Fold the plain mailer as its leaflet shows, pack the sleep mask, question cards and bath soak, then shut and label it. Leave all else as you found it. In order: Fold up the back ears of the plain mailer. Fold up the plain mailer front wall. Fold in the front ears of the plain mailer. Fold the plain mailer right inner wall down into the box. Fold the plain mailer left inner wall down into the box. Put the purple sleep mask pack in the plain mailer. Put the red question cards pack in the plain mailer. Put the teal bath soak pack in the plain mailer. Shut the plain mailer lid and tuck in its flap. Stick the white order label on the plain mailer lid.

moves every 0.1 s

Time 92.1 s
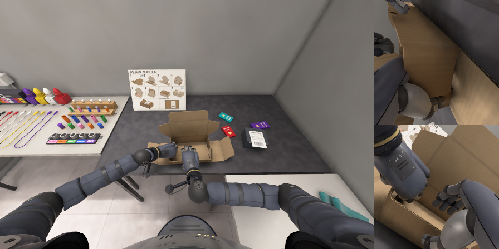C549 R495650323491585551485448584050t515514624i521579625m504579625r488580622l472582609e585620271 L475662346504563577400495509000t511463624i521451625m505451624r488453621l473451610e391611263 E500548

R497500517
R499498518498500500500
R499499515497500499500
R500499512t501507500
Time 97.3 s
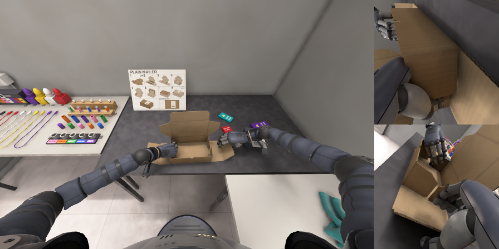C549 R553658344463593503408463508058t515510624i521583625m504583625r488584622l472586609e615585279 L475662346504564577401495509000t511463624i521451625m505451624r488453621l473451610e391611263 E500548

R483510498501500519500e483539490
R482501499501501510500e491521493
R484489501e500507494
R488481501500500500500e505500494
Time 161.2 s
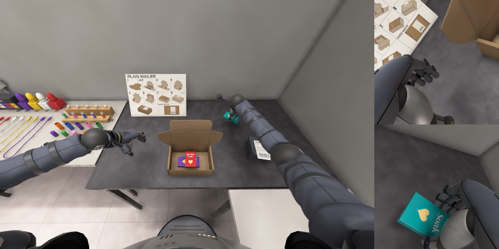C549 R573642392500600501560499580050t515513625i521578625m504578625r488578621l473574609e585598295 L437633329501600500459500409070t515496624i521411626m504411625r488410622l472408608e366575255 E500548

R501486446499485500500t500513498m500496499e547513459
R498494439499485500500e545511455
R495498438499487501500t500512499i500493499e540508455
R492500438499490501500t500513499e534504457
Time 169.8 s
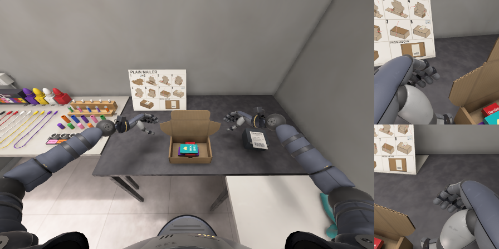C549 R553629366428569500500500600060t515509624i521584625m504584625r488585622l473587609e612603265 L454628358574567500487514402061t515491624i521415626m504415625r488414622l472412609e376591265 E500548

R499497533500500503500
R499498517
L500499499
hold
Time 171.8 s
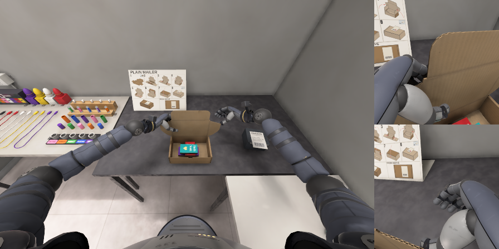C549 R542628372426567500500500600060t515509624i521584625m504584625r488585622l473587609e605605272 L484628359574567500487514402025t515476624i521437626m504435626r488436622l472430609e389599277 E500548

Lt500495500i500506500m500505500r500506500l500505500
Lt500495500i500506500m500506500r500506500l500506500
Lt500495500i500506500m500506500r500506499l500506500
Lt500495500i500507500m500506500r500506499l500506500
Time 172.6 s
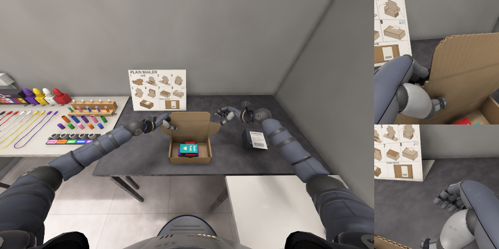C549 R542628372426567500500500600060t515509624i521584625m504584625r488585622l473587609e604605272 L484628359574567500487514402002t515464625i521445625m504448626r488449622l472445610e389599277 E500548

Lt500494500
L500504500t501493498i500504499m500503498r500504500l500505500
L501508500t502482492i499511496m500507496
L501510499t503471485i499517492m500511494
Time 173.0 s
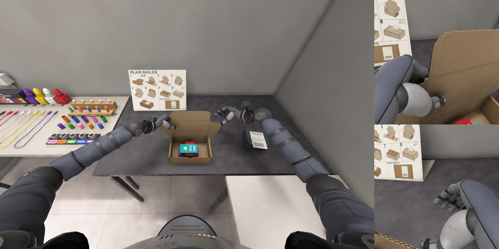C549 R542628372426567500500500600060t515509624i521584625m504584625r488585622l473587609e605605273 L484629359574567500487515402000t517460624i521446625m504449625r487452622l472450610e389599277 E500548

L500512499t503469483i498518491m501511494r501505498
L500512499t502469484i497519491m502511494r501506497
R500501499 Lt499470484
R500501492
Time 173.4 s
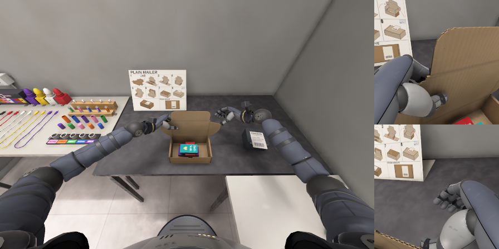C549 R542628372426567500500500600060t515509624i521584625m504584625r488585622l473587609e605605273 L484630359575567501487516402000t520459623i524446625m506450625r487453621l472451610e390599277 E500548

R499501484 L502510499t497470484
R496501479
R493501479
R488502481
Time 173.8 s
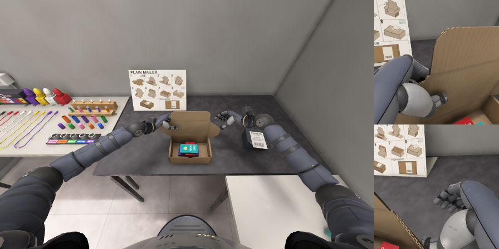C549 R540628363426567500500499600057t515512624i521584625m504584625r488585622l473587609e608606267 L484630359574567501487516402000t520459623i523447625m506450625r487453621l472451610e389599277 E500548

R483502483t500496500 Lt496470485r502505497
R476501487
R472501492t501495500
R471501498t501494501 Lt495470485r500504498
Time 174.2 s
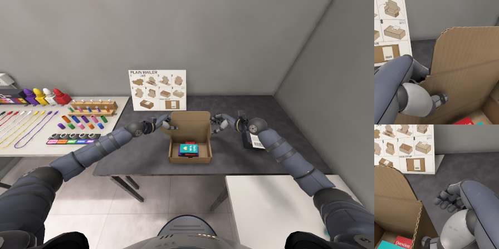C549 R530628358426567500500500600059t514510624i521584625m504584625r488585622l473587609e607609265 L484630359574567501487516402000t520459624i523446625m506450625r488453621l472451610e389599277 E500548

R475500503t502495501
R484500504
Rt503499500 Lt494471485i496519491r501505497
Rt503501500
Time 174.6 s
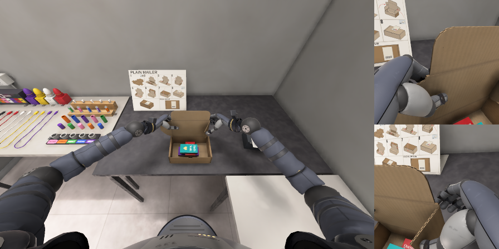C549 R525628358426567500499500600063t514506625i521584625m504584625r488585622l473587609e603611267 L484630359575567501487516402000t520459624i523446625m506450625r487453621l472451610e390599277 E500548

hold
Rt503502500 L502510499
R499500502501500500500t502503500i500496500m500496500r500496500l500496500 Lt493471485r502506497
R496501503504497500500t501511500i500488500m500488500r500488500l500488500
R491502504507493501500t500511500i500488500m500488500r500488500
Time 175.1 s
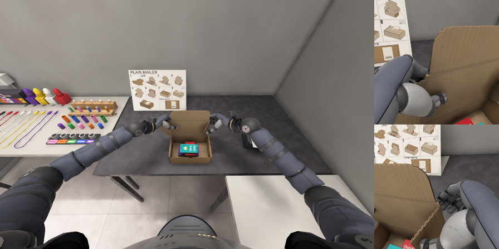C549 R524628359426567500498497600056t515508625i521579625m504579625r487580622l473581609e603611267 L484630360574567501487516402000t519459623i521446625m506449625r488453621l472451610e389599277 E500548

R490502505509492501500t500498500i500488500m500488500r500488500l499490500
R490503505509493500500i500488500m500488500r500488500l499489500 Lt492471485
R494502503505496500500t500501500i500497500m500498500r500495500l500494500
R498501502t501512499i500501499m500502499
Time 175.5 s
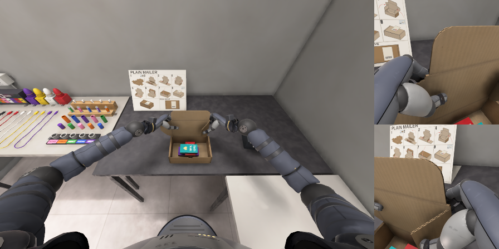C549 R520628360425567500488486598043t514507625i521565625m504566626r487565622l472568609e601611269 L484630360575567501487516402000t519459623i521446625m506449625r488453621l472451610e390599277 E500548

hold
R500501502500500500500t501512499i500499499m500499499r500498500l500498500 Lt491472485
Rt501509499i500497500r500497500l500497500
Rm500497500r500497500
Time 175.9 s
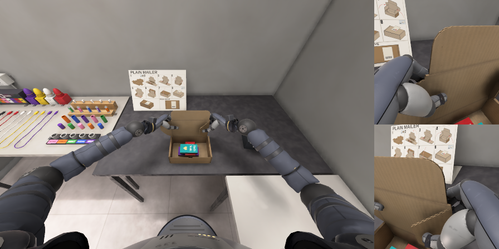C549 R520628360425567500487486598035t515517624i521566624m504568624r487565622l473566609e601611269 L484630360575567501487516402000t519459623i521446625m506449625r488453621l472451610e390599278 E500548

Rt501507499i500497500m500497500r500497500l500497500
R501500501t500507500r500497500 Lt490472485
Ri500498500m500498500l500498500
Rt500506499i500498500m500498500r500498500l500498500
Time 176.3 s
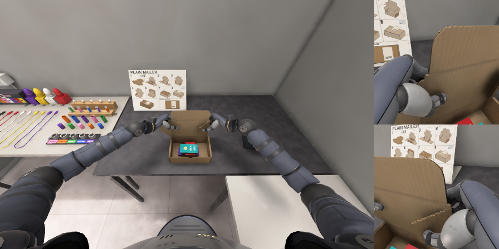C549 R520628360425566500488486598028t515521624i521563624m504565624r488561622l473563609e601611269 L484630360575567501487516402000t518459623i521446625m506449625r488453621l472451610e390599278 E500548

Rt501507499i500497500m500497500r500497500l500497500
Rt501508499i500496500m500497500r500497500l500497500
Rt501509499i500496500m500497500
Rt501510498i500496499m500497500r500498500l500498500
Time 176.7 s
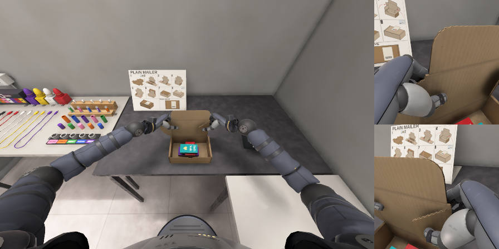C549 R520628360425566500488486598021t515525624i521560625m504562624r488558622l473560609e601611269 L484630360575567501487516402000t518459623i521446625m506449625r488453621l472451610e390599278 E500548

Rt501511498i500495499m500496500r500497500l500497500 L502509498t496483493i499512495m499508496r501504498
Rt500511498i500495499m500496500r500497500l500497500 L502508498t498497499i500502499m500501499r500501500
Rt500510498i500495499m500496499r500497500l500497500 L502507498t500501500i500499500m500499500r500499500l500499500
Rt500511497i500494498m500496499r500496500l500497500 L502506498t499502500i500498500m501498500r500497500l500497500
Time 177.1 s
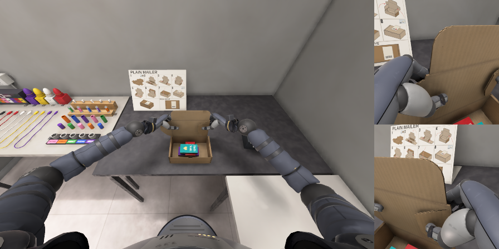C549 R520628360425566500488486598007t516533623i521555624m504556624r488555622l473557609e601611268 L484630359574567501487515402000t519460624i521445625m506448625r488452622l472451610e390599277 E500548

Rt501510497i500493498m500496499l500496500 L502503498t499503500i500497500m501497500r500496500l500496500
Rt501511497i499493498m500496499r500497500 L502501498t499506500i500494500m501492500r500491500l500493500
Rt501512496i499491497 L502500499t498515500i500486500m500486500r500478501l500481500
Rt501514496i499490497m500496500r500498500l500498500 L502498499t497522500i500483500m499478500r500477501l500475500
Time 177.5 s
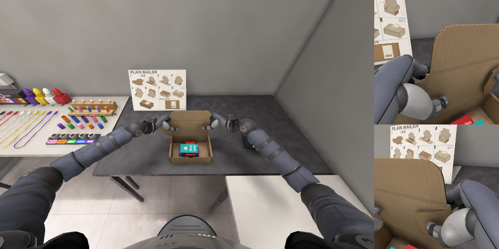C549 R520628360425566500488486598004t516535623i521554624m504552623r487551622l473553609e601611268 L484631359574568500487514402014t518468624i521437626m507439625r487441622l472441610e389599277 E500548

Rt502516494i500489496m501496499r500498500 L495498499t498523500i500480500m499482500r500478500l499478501
Rt502518494i499488496m501496499r500498500l500498500 L479498499t498515500i500485500m497485500l500483499
R499502500t502519493i499486495m501495498r500497500l500497500 L463499500t499508500m498491500r500490499l501490499
R499503500t502521493m500494498 L453499500
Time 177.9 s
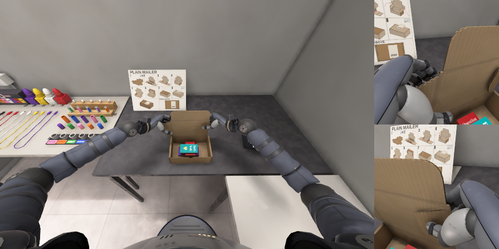C549 R520628360425566500488486598002t516535623i520553625m505551624r487549622l473551610e601611268 L476630358574567500487514402057t515490624i521417626m505418626r487418622l472415610e384595274 E500548

R499506499t502522492i499484494 L450500501
R499509499t502524491i499484493m500494497r501495498 L451500503499499500500m499499500
R499512499 L458500510497498500500
R498515499t501525490i499482492m501493497 L473501525494495500500
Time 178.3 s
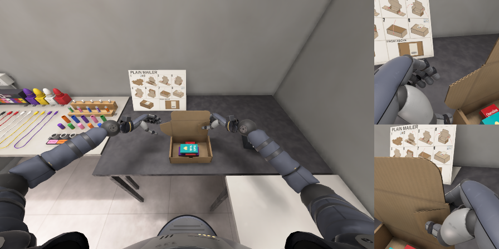C549 R520629360425566501488485598002t518535624i523553626m504551624r487548622l473549610e601612268 L457630359574567501488514402060t515491624i521416626m504416626r487415622l473413609e377590268 E500548

R497515499t499526489r501497498 L490501536491492500500
Rt498527488i495481491m500493497 L505501536491492500500e516495529
Rt500528487i498482492r501496498 L515502526493494500500e514495525
L523501510
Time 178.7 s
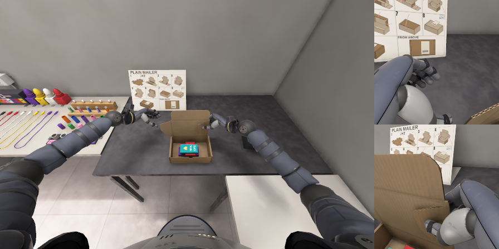C549 R520629361424566501488484598001t520537623i522554626m504551625r488548622l473549610e601612268 L456630373574567500499501400060t515491624i521416626m504416626r487415622l473413609e383589279 E500548

Rt499529486i498480490m501492495 L522500500499499500500
L512500498
hold
hold
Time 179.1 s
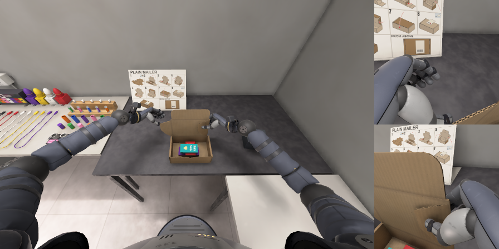C549 R520629361425566501488484598000t520538622i519554626m505552625r487548622l473549610e601612268 L462629373574567500500500400060t515491624i521416626m504416626r487415622l473413609e384589281 E500548

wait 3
L499502502
hold
L499502502
hold
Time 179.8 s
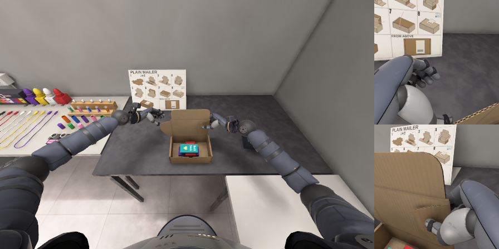C549 R520629361425566501488484598000t520538622i519554626m505552625r487548622l473549610e601612268 L462630373574567500500500400060t515491624i521416626m504416626r487415622l473413609e384589281 E500548

hold
L501501491500499500500
L502501480500498500500
L505501475
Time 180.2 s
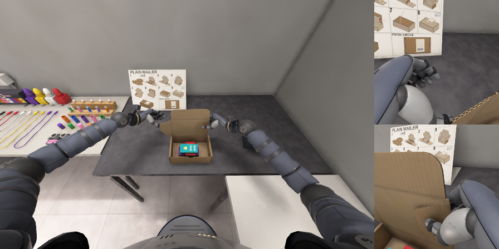C549 R520629361425566501488484598000t521538622i519554626m505552625r487548622l473549610e601612268 L462630369574567501501501400059t515490624i521416626m504416626r487415622l473413609e382588278 E500548

L510501476
L518502479
L523502483t500504501
R497512499 L526501489
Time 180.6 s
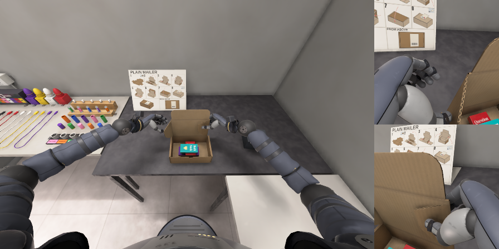C549 R521629361425566501488484598000t520538622i519554626m505552625r487548622l473549610e601612268 L469630359574567502501501400057t514488624i521416626m504416626r487415622l473413609e380590274 E500548

L525501495t501505501
R498510498499499499500 L516501497501500500500t502504500
R499509497501498499500 L507502496502500500500
R499508493503499499500 L501504494504499500500
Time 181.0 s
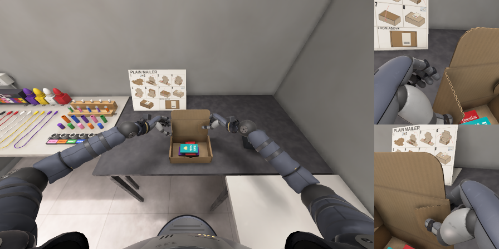C549 R521629360425566501486482597000t521538622i519555626m505552625r487548622l473549610e601611268 L476630356574567502501502400061t514492625i521416626m504416626r487415622l473413609e383594274 E500548

R499508489504500499500 L500505492506500500500
R499507486505500499500 L500506490507500500500
R499507485506500500500 L501507489508500500500t502499499
R499508483507500500500r501493497 L501508488509500500500
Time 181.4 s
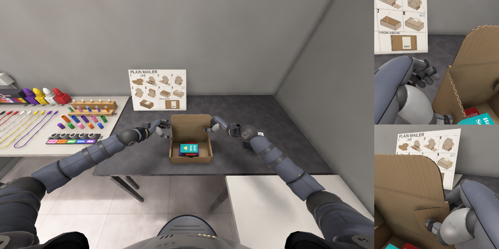C549 R521629356425566508486473595001t520538622i519554626m505552625r487549623l473549610e604613262 L476632352574567509501512401062t515493624i521416626m504416626r487415622l473413609e382599268 E500548

R499508482508500500500 L501509488509500500500
R499510481508500500500 L501510488509500500500t501499500
R499512482508500500500 L501512489509500500500t501499500
R499514484507500500500e507498485 L501512491509499500500
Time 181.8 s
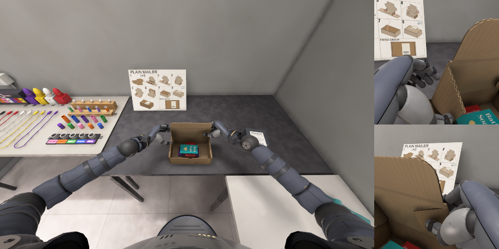C549 R521630350425564516486461591001t520538623i519554626m505552625r486549623l473549610e606614254 L476636348574565517501524403061t515492624i521416626m504416626r487415622l473413609e384606259 E500548

R499514486505500500500 L499509493507499500500
R499512491502500500500 L488498495t501499501
Rt501529486i501481492r503491495 L478483498501499501500t501499501
L482464500500498507500e479474505
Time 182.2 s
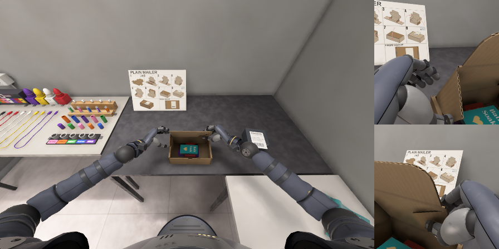C549 R521632347425562522486452587001t519537623i519554625m505553625r486550623l473549610e608613252 L471635345573564523502532405061t515492624i521416626m504416626r487415622l473413609e382606253 E500548

L495451502501496513500t500498500e487478515
L512448501502494517500t499500500e502490525
L527453499502494517500
L541463496502495515500
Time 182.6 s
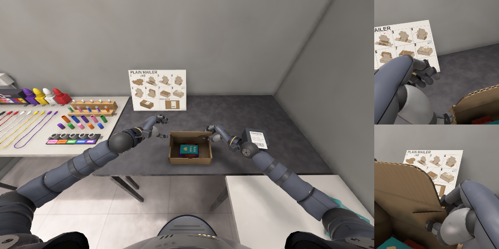C549 R521632347425562522486452587002t519537623i519554626m505553625r487551623l473549610e608613252 L474615345556578530502535406060t515490625i521416626m504416626r487415622l473413609e382602263 E500548

L548474494502496512500
L543482494502496509500
L531488496501497506500e535508528
R499509497t502530485r502491496 L516494498
